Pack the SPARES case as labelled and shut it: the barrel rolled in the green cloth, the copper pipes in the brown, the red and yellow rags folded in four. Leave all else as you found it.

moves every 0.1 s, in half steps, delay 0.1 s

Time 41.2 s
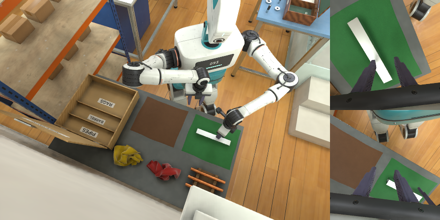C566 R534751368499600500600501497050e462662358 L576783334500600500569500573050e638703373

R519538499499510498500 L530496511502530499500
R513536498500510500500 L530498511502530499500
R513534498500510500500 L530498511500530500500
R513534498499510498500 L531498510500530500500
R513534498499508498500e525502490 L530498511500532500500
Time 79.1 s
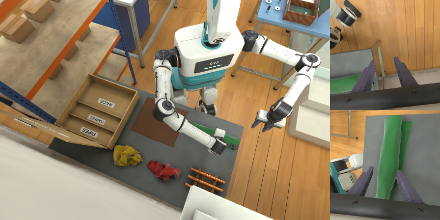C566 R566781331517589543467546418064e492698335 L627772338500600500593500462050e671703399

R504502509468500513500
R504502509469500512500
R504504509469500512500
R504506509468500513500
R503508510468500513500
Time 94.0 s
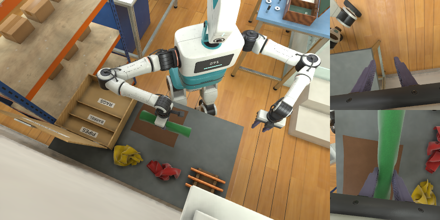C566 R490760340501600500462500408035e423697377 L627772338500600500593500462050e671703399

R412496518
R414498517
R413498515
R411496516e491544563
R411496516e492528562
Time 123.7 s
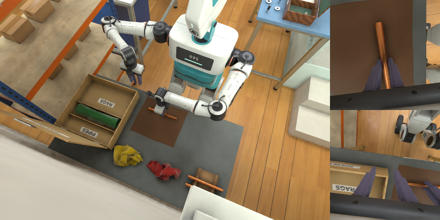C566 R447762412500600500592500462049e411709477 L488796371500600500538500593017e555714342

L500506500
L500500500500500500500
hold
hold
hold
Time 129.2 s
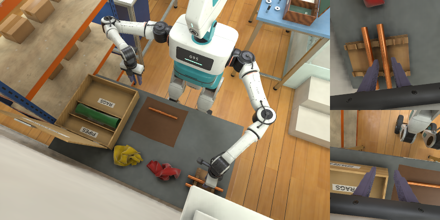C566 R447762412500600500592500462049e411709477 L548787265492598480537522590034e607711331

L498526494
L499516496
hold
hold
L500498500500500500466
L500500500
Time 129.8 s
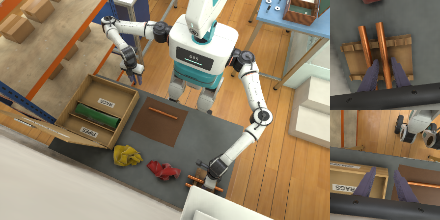C566 R447762412500600500592500462049e411709477 L548792264492597479537522590034e605714331

hold
hold
hold
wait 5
L500490500
L501482502
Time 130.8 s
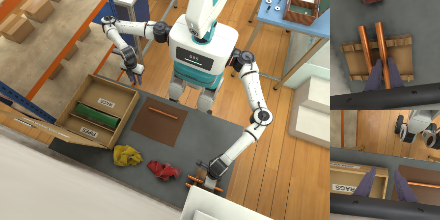C566 R447762412500600500592500462049e411709477 L548792264492597479537522590017e605714331

L501478502
L501476504
L498468514
L496460525
L492458530
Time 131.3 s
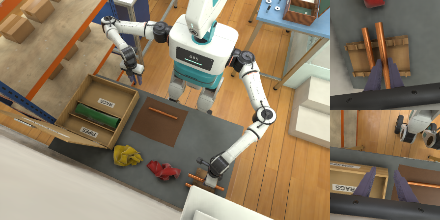C566 R447762412500600500592500462049e411709477 L547785266492597479537523590017e607711331

L490462534
L472478554504500499500
L455494571506500498500
L445502581508500497500
L444504584508500497500
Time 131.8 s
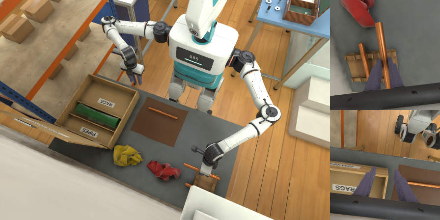C566 R447762412500600500592500462049e411709477 L540778281493598481537520591017e610707332

L443504585508500497500e473490497
L444504584508500497500
L444502584508500497500
L444502584509500499500
L446504583509500499500
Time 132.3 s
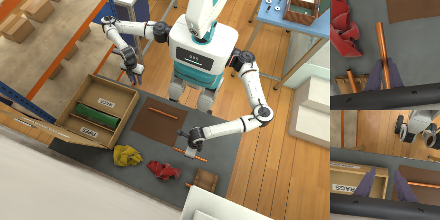C566 R447762412500600500592500462049e411709477 L525779304496599488537513592017e601705330

L445504581508500497500
L443502582508500497500
L444502584508500497500
L446502583508502497500
L446502583507502500500
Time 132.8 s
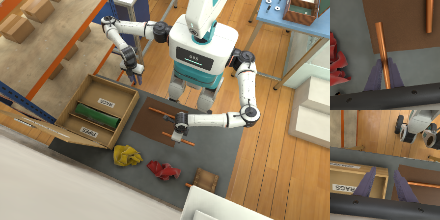C566 R447762412500600500592500462049e411709477 L510780327499600495538505592017e587706331

L444504584507500500500
L445504581508500497500
L453510568e443502516
L461518555e454502515
L465522547
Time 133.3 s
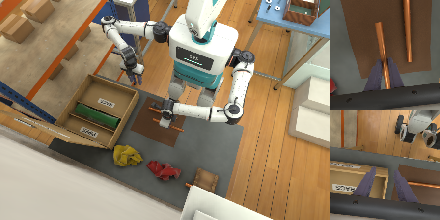C566 R447762412500600500592500462049e411709477 L496783348501600500538500592017e570707334

L465520547
L463520548
L466522546
L474522533
L485522520
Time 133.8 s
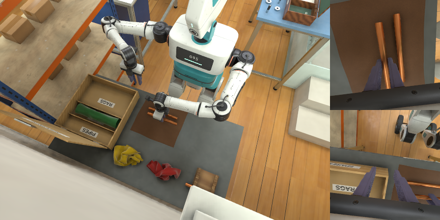C566 R447762412500600500592500462049e411709477 L487789361501600500538500592017e559710340

L490522514
L492522513
L495518506
L498514501
L500508500
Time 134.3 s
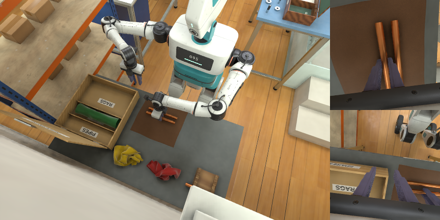C566 R447762412500600500592500462049e411709477 L484794363500600500538500592017e555713342

L500504500
L500504500
hold
hold
L500500500
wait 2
L500500500500500500510
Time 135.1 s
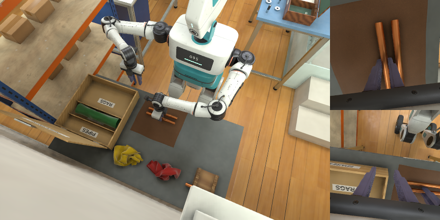C566 R447762412500600500592500462049e411709477 L484796364500600500538500592017e555714342

L500500500500500500506
hold
hold
hold
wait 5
L500494500
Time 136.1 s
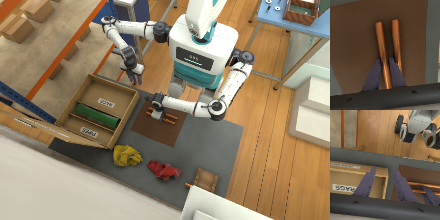C566 R447762412500600500592500462049e411709477 L484796364500600500538500592023e555714342

L500482500
L502470499
L504458499
L504462499
hold
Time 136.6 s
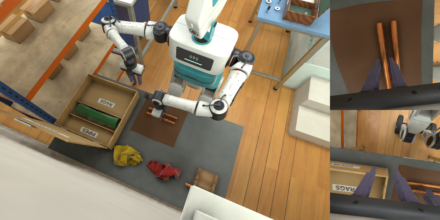C566 R447762412500600500592500462049e411709477 L485788363500600500538500592023e556711341

hold
hold
hold
L514488478500500500511
L526476457
L531470451
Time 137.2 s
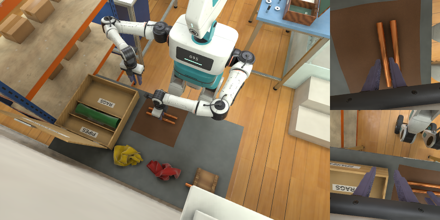C566 R447762412500600500592500462049e411709477 L486786362500600500538500592023e557709340

L531474451
L538482436496500501500
L547492420492500503500
L551498413492500503500
L551498413491500504500
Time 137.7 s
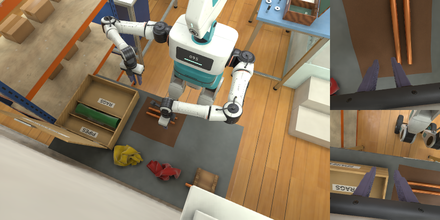C566 R447762412500600500592500462049e411709477 L496781345499600497538503592034e571706334

L549498414490498503500
L551496413490498503500
L551496413492500503500
L551498413492500503500
L551498413490500503500
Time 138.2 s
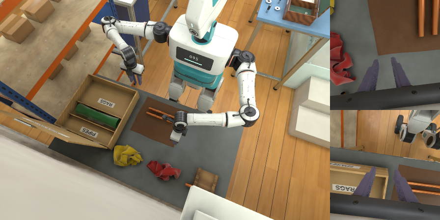C566 R447762412500600500592500462049e411709477 L510780320495599489537512592034e588705331

L549498414490500503500
L549496414491500504500
L552496414491500504500
L551496413490500503500
L549496414490498503500
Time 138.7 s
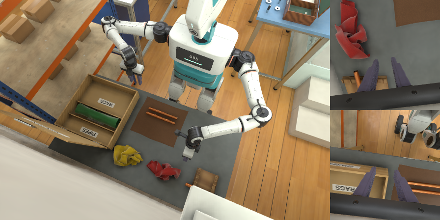C566 R447762412500600500592500462049e411709477 L524779296491598481537521590034e601706330

L549496414491500504500e527498503
L551498413491500504500
L551496413490500503500
L548498419490500503500
L534508437
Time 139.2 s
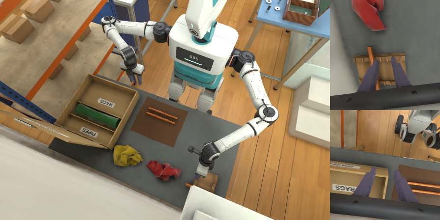C566 R447762412500600500592500462049e411710477 L537778272489595473536530588034e608706331

L519520457
L510526469
L511524470
L511524467
L510524469
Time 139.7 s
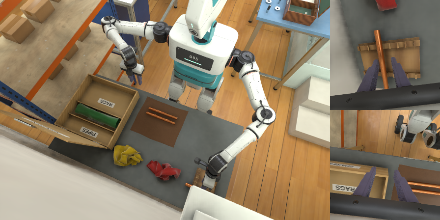C566 R447762412500600500592500462049e411710477 L543783259488595470536532588034e606710331

L505528479
L499526488
L497526490
L496524491
L498516497
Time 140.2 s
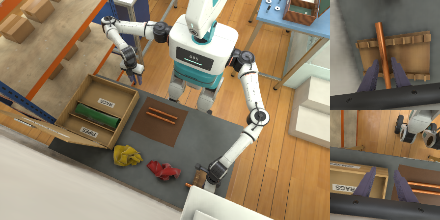C566 R447762412500600500592500462049e411710477 L544790254488595470536532588034e600714331

hold
L500500500
L500500500500500500466
L500500500
hold
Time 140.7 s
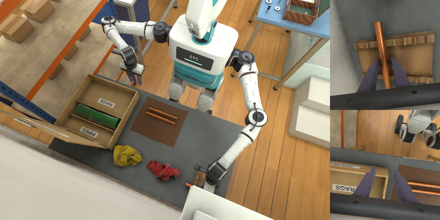C566 R447762412500600500592500462049e411710477 L544792253488595470536532588034e599715331

hold
L500500500
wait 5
L500492500
L501482502
L501478502
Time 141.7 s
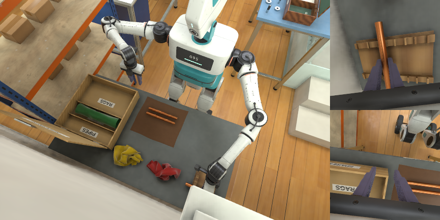C566 R447762412500600500592500462049e411710477 L544792253488595470536532588017e600715331

L501476504
L498468514
L496460525
L495458531
L492462533
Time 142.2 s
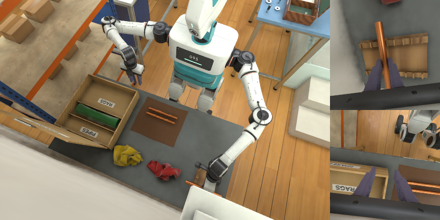C566 R447762412500600500592500462049e411710477 L543784257488594470536533587017e604711331

L472478554506500498500
L453494575510500497500
L443502585509500496500
L445504585509500496500e479488498
L445504585512500496500
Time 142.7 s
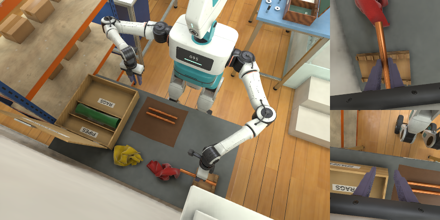C566 R447762412500600500592500462049e411710477 L534779273490596474536528589017e605707331

L443502585512500496500
L444504584512500496500
L445502585510500497500
L445502585510500497500
L445502585511500495500
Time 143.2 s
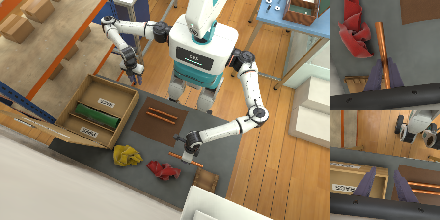C566 R447762412500600500592500462049e411709477 L520780297493598484537518591017e595706330

L443504585511500495500
L443504585510502497500
L445502585510502497500
L445502585510500497500
L445502585509500496500
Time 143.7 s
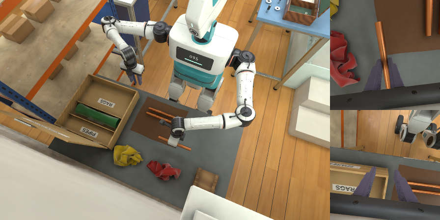C566 R447762412500600500592500462049e411709477 L504781320497600493538507592017e581706332

L446504583509500496500
L453510568506500498500e448502517
L459518553503500500500e457502516
L463520548e462508515
L465520547
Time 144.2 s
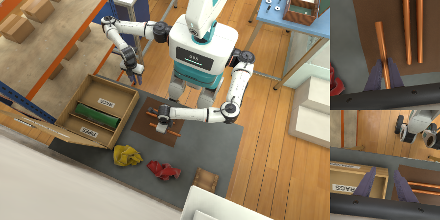C566 R447762412500600500592500462049e411709477 L491783340500600500538500593017e566707336

L465522547
L466522546
L475522535
L485520520
L489522513
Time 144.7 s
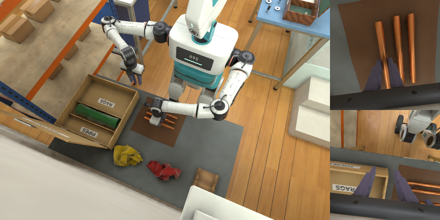C566 R447762412500600500592500462049e411709477 L482789353500600500538500593017e556711341

L491522511
L496518508
L500514503
L500510500
hold
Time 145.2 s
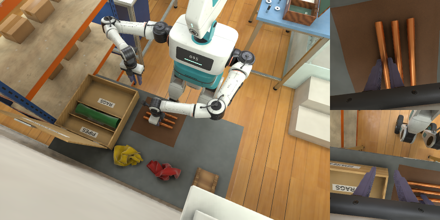C566 R447762412500600500592500462049e411709477 L481795355500600500538500593017e554714343

L500502500
L500502500
L500502500
hold
hold
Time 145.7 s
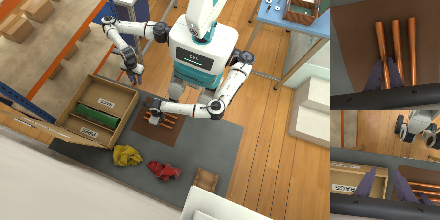C566 R447762412500600500592500462049e411709477 L481796355500600500538500593017e554715343

L500500500500500500510
L500500500500500500506
hold
hold
hold
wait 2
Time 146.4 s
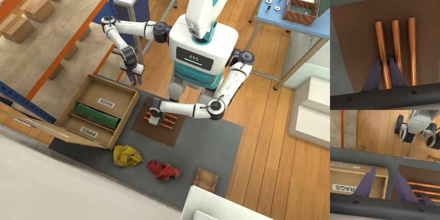C566 R447762412500600500592500462049e411709477 L481796355500600500538500593023e554715343

hold
hold
hold
L500498500
L500488500
L500476500
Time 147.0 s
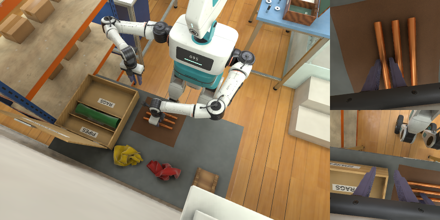C566 R447762412500600500592500462049e411709477 L481796355500600500538500593023e554715343

L504464499
L506458498
L503472498
L500490500
hold
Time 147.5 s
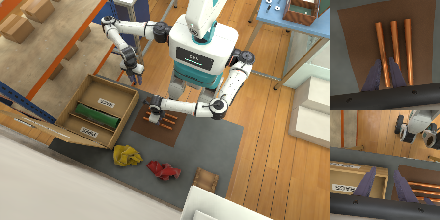C566 R447762412500600500592500462049e411709477 L481787355499600500538500593023e555710342

hold
L504502509500500500540
L506502518500500500540
L507500520500500500540
L507500520500500500540
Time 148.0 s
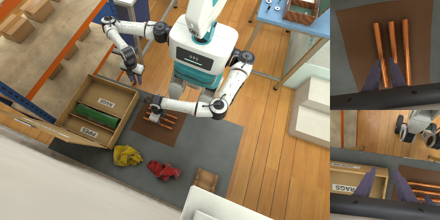C566 R447762412500600500592500462049e411709477 L482787357500600500538500593023e555710341

L507500520500500500540
L507500520500500500540
L507500520502500499540
L506502518502500499540
L504510512500500500540
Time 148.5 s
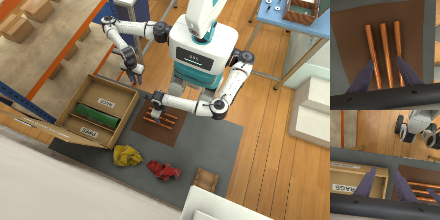C566 R447762412500600500592500462049e411709477 L484787362500600500538500593071e556710341

L502520503500500500519
L500524500
L500524500
L500524500
L500522500
